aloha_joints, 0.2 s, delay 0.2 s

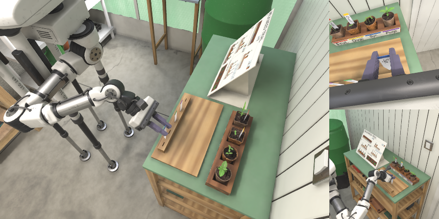R joints 108 82 -77 137 60 -60 -138, 666 -234 172, 82 -10 -57, -13 -99 -1, 22. Torso joints 648. Base. Camera 798 -558 802, -21 53 -82, 95 31 -5
[1.881, 1.435, -1.349, 2.397, 1.045, -1.046, -2.406, 0.20, 0.648, 0.000, 0.000, 0.000]

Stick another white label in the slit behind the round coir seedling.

[1.597, 1.503, -1.324, 2.159, 1.018, -1.069, -2.355, 0.17, 0.648, 0.000, 0.000, 0.000]
